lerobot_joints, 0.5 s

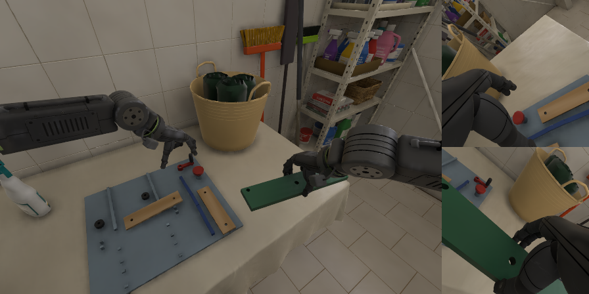R joints 109 73 -106 134 67 -62 52, 448 -222 281, 0 0 -100, 96 27 0, 52, tips 13 7 105, 20 72 105, 5 72 106, -9 36 47, -19 35 43. L joints 107 38 -110 95 103 -45 -1, 562 79 282, -3 3 -100, -59 81 4, 81, tips 13 11 103, 20 -89 104, 6 -90 105, -9 -34 56, -18 -33 50. Torso joints 744. Base. Camera 141 -9 661, 77 -6 -63, -7 -100 0
{"right_j1.pos": 108.7, "right_j2.pos": 73.0, "right_j3.pos": -106.3, "right_j4.pos": 133.8, "right_j5.pos": 66.6, "right_j6.pos": -62.1, "right_j7.pos": 51.8, "right_grip.pos": 65, "right_thumb_x.pos": 12.7, "right_thumb_y.pos": 7.2, "right_thumb_z.pos": 104.5, "right_index_x.pos": 20.3, "right_index_y.pos": 71.7, "right_index_z.pos": 105.3, "right_middle_x.pos": 5.1, "right_middle_y.pos": 71.8, "right_middle_z.pos": 105.5, "right_ring_x.pos": -9.0, "right_ring_y.pos": 36.3, "right_ring_z.pos": 47.3, "right_little_x.pos": -18.5, "right_little_y.pos": 34.7, "right_little_z.pos": 42.9, "left_j1.pos": 107.2, "left_j2.pos": 37.6, "left_j3.pos": -109.8, "left_j4.pos": 94.7, "left_j5.pos": 103.4, "left_j6.pos": -45.3, "left_j7.pos": -0.7, "left_grip.pos": 100, "left_thumb_x.pos": 12.8, "left_thumb_y.pos": 10.9, "left_thumb_z.pos": 103.1, "left_index_x.pos": 20.2, "left_index_y.pos": -89.0, "left_index_z.pos": 104.4, "left_middle_x.pos": 5.5, "left_middle_y.pos": -89.6, "left_middle_z.pos": 105.2, "left_ring_x.pos": -8.6, "left_ring_y.pos": -33.5, "left_ring_z.pos": 55.8, "left_little_x.pos": -18.2, "left_little_y.pos": -33.0, "left_little_z.pos": 50.0, "t1.pos": 743.7, "forward.pos": 0.0, "left.pos": 0.0, "turn_left.pos": 0.0}

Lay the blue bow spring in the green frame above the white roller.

{"right_j1.pos": 108.9, "right_j2.pos": 72.7, "right_j3.pos": -106.1, "right_j4.pos": 133.8, "right_j5.pos": 66.8, "right_j6.pos": -62.4, "right_j7.pos": 52.0, "right_grip.pos": 47, "right_thumb_x.pos": 14.5, "right_thumb_y.pos": 40.0, "right_thumb_z.pos": 96.7, "right_index_x.pos": 19.0, "right_index_y.pos": 54.4, "right_index_z.pos": 103.2, "right_middle_x.pos": 4.7, "right_middle_y.pos": 55.0, "right_middle_z.pos": 101.9, "right_ring_x.pos": -9.1, "right_ring_y.pos": 36.5, "right_ring_z.pos": 47.2, "right_little_x.pos": -18.2, "right_little_y.pos": 34.8, "right_little_z.pos": 42.8, "left_j1.pos": 107.2, "left_j2.pos": 37.8, "left_j3.pos": -109.8, "left_j4.pos": 94.8, "left_j5.pos": 103.4, "left_j6.pos": -45.2, "left_j7.pos": -0.8, "left_grip.pos": 100, "left_thumb_x.pos": 12.8, "left_thumb_y.pos": 10.9, "left_thumb_z.pos": 103.1, "left_index_x.pos": 20.3, "left_index_y.pos": -89.0, "left_index_z.pos": 104.6, "left_middle_x.pos": 5.7, "left_middle_y.pos": -89.2, "left_middle_z.pos": 104.9, "left_ring_x.pos": -8.7, "left_ring_y.pos": -33.6, "left_ring_z.pos": 55.8, "left_little_x.pos": -17.9, "left_little_y.pos": -32.6, "left_little_z.pos": 50.4, "t1.pos": 743.9, "forward.pos": -0.1, "left.pos": -7.6, "turn_left.pos": -5.2}
